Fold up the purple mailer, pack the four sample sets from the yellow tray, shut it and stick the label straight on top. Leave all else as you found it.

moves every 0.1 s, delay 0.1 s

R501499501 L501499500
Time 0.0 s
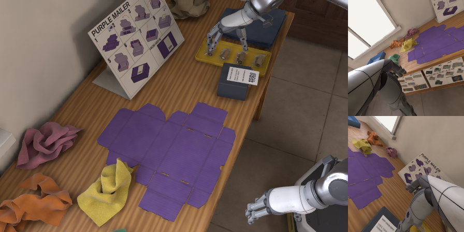C551 R545712500500600500400500509104t509490633i525612635m507613635r489613631e622684565 L563728353500600500600500491104t509510633i525388635m506387635r489387631e642729302

B502503498
B506511492
B511522483
B517533474
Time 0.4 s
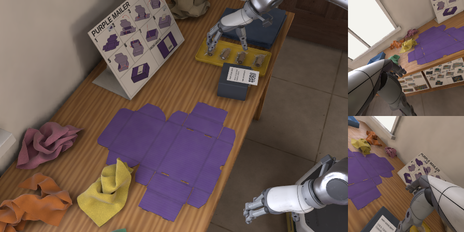C551 R545711501500600500401500511104t509490633i525612635m507613635r489613631e622684564 L560727353500600500599500489104t509510633i525388635m506387635r489387631e639729301

B523542467
B528550460
B531556456
B533559453
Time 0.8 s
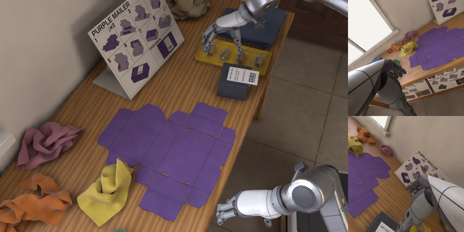C551 R540712499500600500402500520104t509490633i525612635m507613635r489613631e623685556 L540728351500600500598500480104t509510633i525388635m506387635r489387631e617729293

B534559453
B533558454
B531555456
B527549461
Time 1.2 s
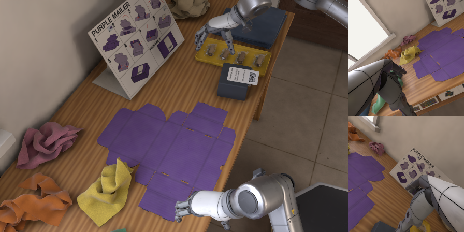C551 R533712498500600500406500533104t509490633i525612635m507613635r489613631e623684544 L514728351500600500594500467104t509510633i525388635m506387635r489387631e582729284

R503499501 B523542467
B517533475
B511522483
hold
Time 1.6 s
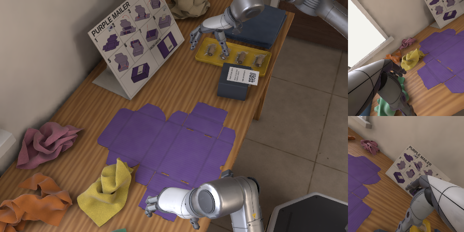C551 R528712498500600500409500541104t509490633i525612635m507613635r489613631e622684536 L497728353501600500591500459104t509510633i525388635m506387635r489387631e557728280

hold
hold
L501499501 B500500500
L496501504500500499500
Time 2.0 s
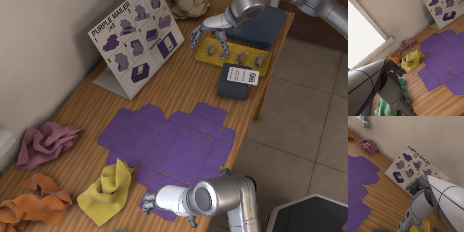C551 R529712499500600500409500542104t509490633i525612635m507613635r489613631e623684534 L496727354500600500591500458104t509510633i525388635m506387635r489387631e553728280

L491501512500501497500
L487500523500502495500e478489519
L484498533499502494500e472482523
L482496538499502493500e468477528
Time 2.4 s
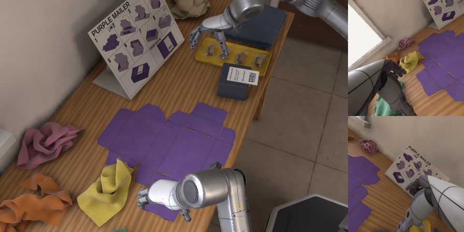C551 R528712498500600500409500542104t509490633i525612635m507613635r489613631e622684534 L492728360506600500590495457104t509510633i525388635m506387635r489387631e549727284

L480494540498501493500e467474532
L480493539497501494500e469471533
L482490534496500496500e473470531
L485489528497499497500e479472526
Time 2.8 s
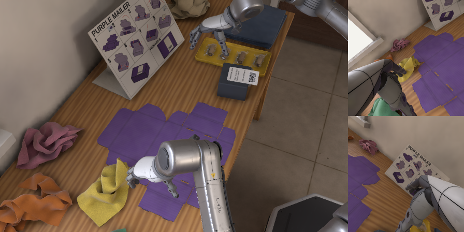C551 R528712499500600500409500542104t509490633i525612635m507613635r489613631e622684534 L484726376516599495588483455104t509510633i525388635m506387635r489387631e536716296

L489490521497499498500e484476521
L493492513498499499500e490484514
Le495493508
L500498501
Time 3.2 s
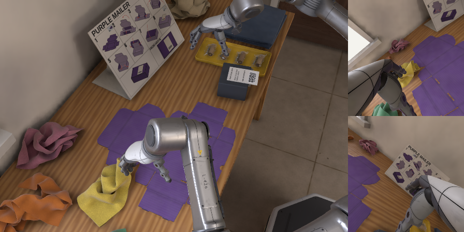C551 R528712499500600500409500542104t509490633i525612635m507613635r489613631e622684534 L480723384519598490588478458104t509510633i525388635m506387635r489387631e529706305

hold
L501499500
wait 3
L502498500
hold
hold
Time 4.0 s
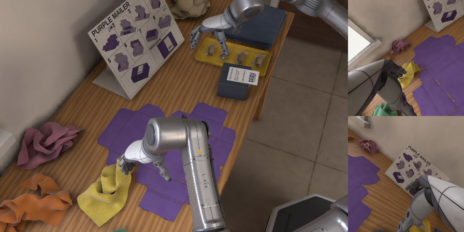C551 R528712499500600500409500542104t509490633i525612635m507613635r489613631e622684534 L480723384519598491588479458104t509510633i525388635m506387635r489387631e529705305

L501498500
hold
hold
R501500497499500500500
R501502491495500501500
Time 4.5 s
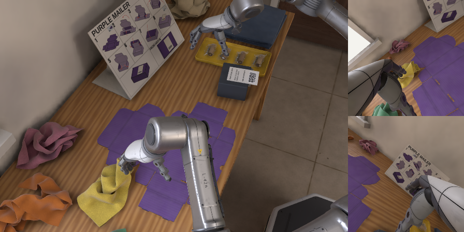C551 R528712499500600500409500542104t509490633i525612635m507613635r489613631e622684534 L480723384519598491588479458104t509510633i525388635m506387635r489387631e529705305

R500504483490501502500e498507499
R500505475485501502500e498508500
R500506467479502502500e499510500
R501505459473503502500e500514500
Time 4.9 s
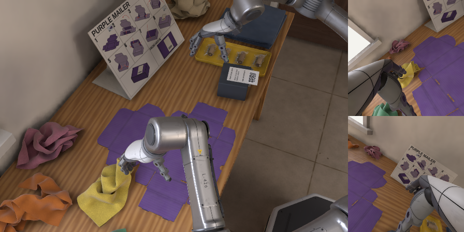C551 R528713490498599484410505542104t509490633i525612635m507613635r489613631e622686534 L480722384519598491588479458104t509510633i525388635m506387635r489387631e529706305

R502503453467505501500e502517501
R503496447461507499500e501518500
R505490444455509497500e502522500
R506482445449512493500e502525499
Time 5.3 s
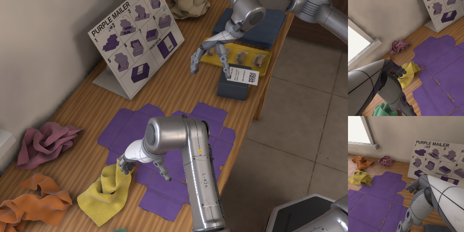C551 R528713468494580441413525543104t509490633i525612635m506613635r489613631e622691534 L480723384519598491588479458104t509510633i525388635m506387635r489387631e529705305

R505472451444514488500e505527500
R503463459439517483500e504529498
R499458472434519477500e508532499
R493455489431520471500e509534498
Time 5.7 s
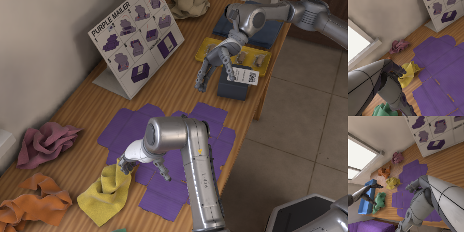C551 R528699447484517403429567523104t509490633i525612635m506613635r489613631e624701534 L480723384519598491588479458104t509510633i525388635m506387635r489387631e529705305

R485458508428521465500e510536497
R477466527425521460500e509536495
R471480543423520455500e510536494
R467497553421518452500e509534493
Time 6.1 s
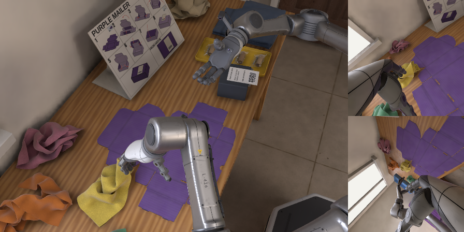C551 R519680454446445436468583455104t509490633i525612635m506613635r489613631e627712534 L480723384519598491588479458104t509510633i525388635m506387635r489387631e529705305

R465512556422517451500
R465524549425515451500
R468527534428513453500
R472525514433511455500e482501491 L501499499
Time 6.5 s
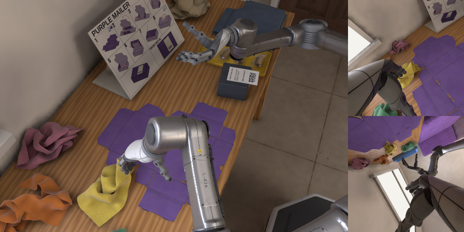C551 R503686478405470508488511401104t509490633i525612635m506613635r489613631e630722532 L480723384519598491588479458104t509510633i525388635m506387635r489387631e529705305

R476519493440509456500e473488491
R482513474448508456500
R490511463454509455500
R500513463460512455500e466464489
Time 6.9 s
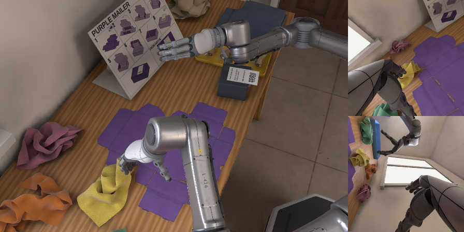C551 R494696476408534518467453418104t509490633i525612635m506613635r489613631e621717528 L480723384519598491588479458104t509510633i525388635m506387635r489387631e529705305

R509518471467517457500e470467488
R515523483474521460500e476473489
R518525494479524463500
R521525503484526467500
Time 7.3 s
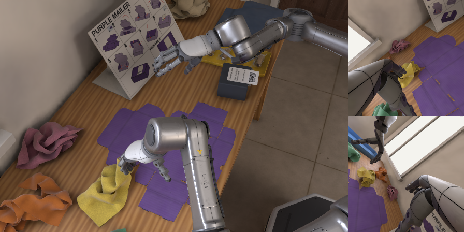C551 R498707464452588503418457462104t509490633i525612635m506613635r489613631e609705524 L480723384519598491588479458104t509510633i525388635m506387635r489387631e529705305

R523523509488527471500
R523520511491526475500
R523516511494525478500e490496492
R522513511496523480500e491499492
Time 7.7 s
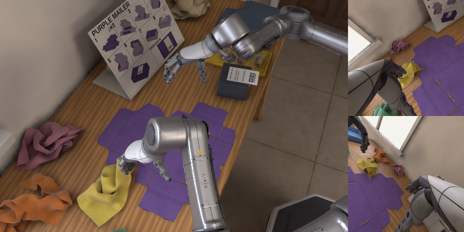C551 R509718467490599496401490502104t509490633i525612635m506613635r489613631e605701522 L480723384519598491588479458104t509510633i525388635m506387635r489387631e529705305

R521510511498521483500e492499493
R519507510499518486500e493499494
R517505508500515489500e494498495
R514503506501512491500e494497495
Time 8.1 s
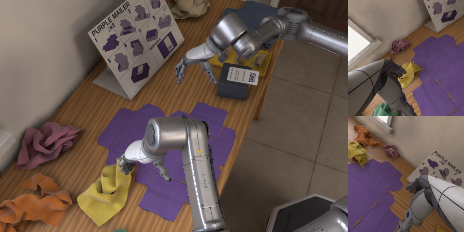C551 R518722470511599492406513530104t509490633i525612635m506613635r489613631e602701520 L480723384519598491588479458104t509510633i525388635m506387635r489387631e529705305

R511502505501509493500e495500495
R508500504501506495500
R505500502501503497500
hold
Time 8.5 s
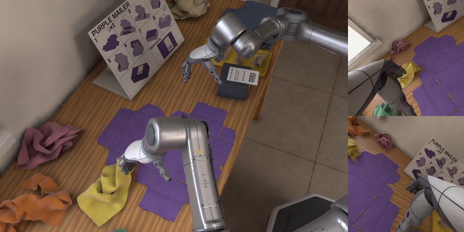C551 R522723472518598491411521542104t509490633i525612635m506613635r489613631e601700519 L480723384519598491588479458104t509510633i525388635m506387635r489387631e529705305

hold
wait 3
R502498501
hold
hold
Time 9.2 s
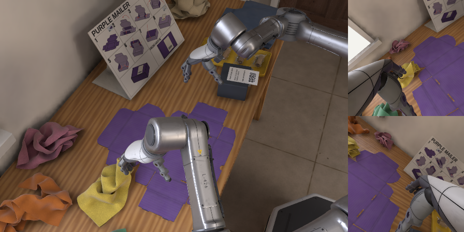C551 R522723472519598491412521542104t509490633i525612635m506613635r489613631e600700518 L480723384519598491588479458104t509510633i525388635m506387635r489387631e529705305

hold
R502515500e504499504 L502515500
R502530500e507504506 L502530500
R502539500e507513504 L502540500
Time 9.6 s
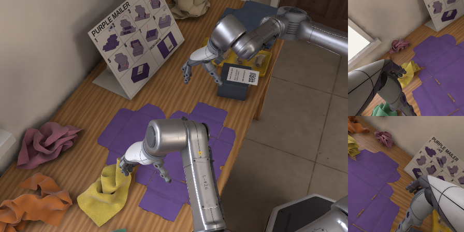C551 R522727472519598491412521542104t509490633i525612635m506613635r489613631e601700519 L480727384519598491588479458104t509510633i525388635m506387635r489387631e529706304

R501539500 L502538500
R501539500 L502539499
R502539500 L503538499
R502538500 L502539499
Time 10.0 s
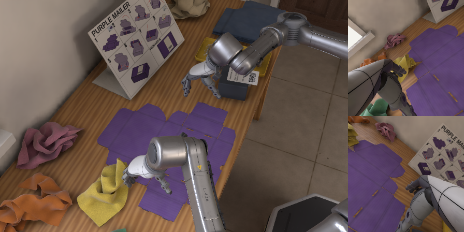C551 R522743472519598491412521542104t509490633i525612635m506613635r489613631e604706520 L480743383519598491588479458104t509510633i525388635m506387635r489387631e532715302

R502536499 L502536499
R502523500 L502523500
hold
R501499500
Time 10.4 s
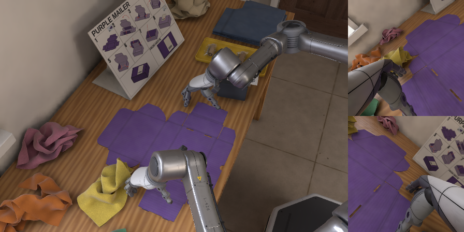C551 R522755472519598491412521542104t509490633i525612635m506613635r489613631e606715519 L480755383519598491588479458104t509510633i525388635m506387635r489387631e535722301

hold
L501499500500499500500
hold
R501500501 L501500500
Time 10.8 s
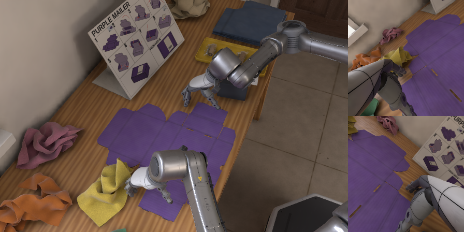C551 R522755472519598491412521542104t509490633i525612635m506613635r489613631e606715519 L481755383519598491588479458104t509510633i525388635m506387635r489387631e536722301

R501502500 L501502500
R501505500 L501504500
R502506500 L502505500
R502505500 L502505499
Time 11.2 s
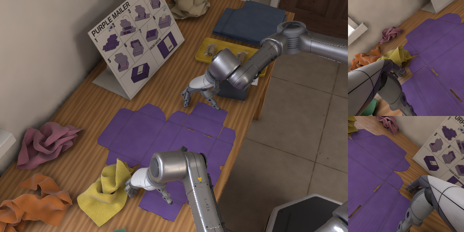C551 R522756472519598491412521542104t509490633i525612635m506613635r489613631e606715519 L480756383519598491588479458104t509510633i525388635m506387635r489387631e536723301

R502505500 L502505500
R501505500 L501505500
R501507500 L501507500
R501499500 L500499500
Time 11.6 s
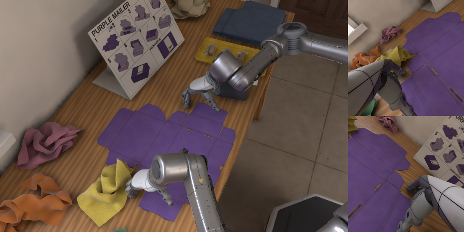C551 R522758471518598492411520542104t509490633i525612635m506612635r489613631e607717519 L481758383518598492589480458104t509510633i525388635m507388635r489387631e536724301

hold
R500499501
hold
hold
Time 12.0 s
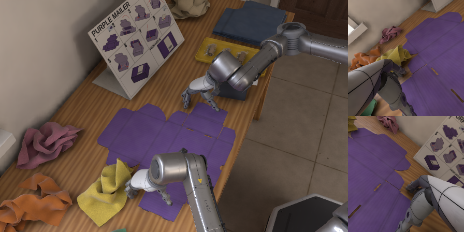C551 R522758471519598491412520542104t509490633i525612635m507612635r489613631e607717519 L480758383518598491589480458104t509510633i525388635m507388635r489387631e536724301

hold
R504500497 L506500501
R507500493499500500500 L512500501
R509500490 L515500501m500500501
R510501489 L515501501
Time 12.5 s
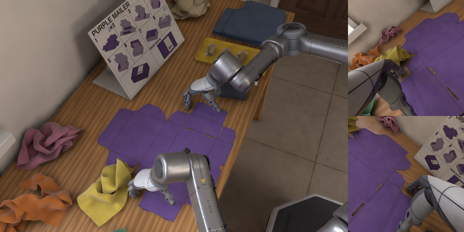C551 R524758470518598491412520542104t509490633i525612635m506614635r489613631e607717519 L483758383518598491589480458104t509510633i525388635m506386635r489387631e537724300

R514501492 L517501500
R519501495 L520501498m501503501
R522500497m500498501 L522501497
R522500496 L523501497m501504500
